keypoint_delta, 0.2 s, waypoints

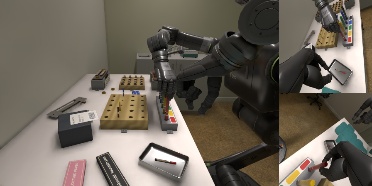R 117 258 581, 0 100 1, 27 1 -96, 2, tips 15 34 124, 16 58 125, 6 44 68, -10 40 61, -21 40 55. L 139 179 342, 0 100 0, 57 0 -82, 5, tips 16 -32 124, 16 -62 125, 7 -43 75, -10 -40 66, -22 -39 60. Base. Camera 402, 0 39 92, 100 -1 0

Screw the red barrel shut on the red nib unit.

R501500501508500495492500502t501507498i500492498m500500497r500501497l500500500 L500500500503499496497499504t500500500i500500500m500500499r500499500l501500498 B500499500
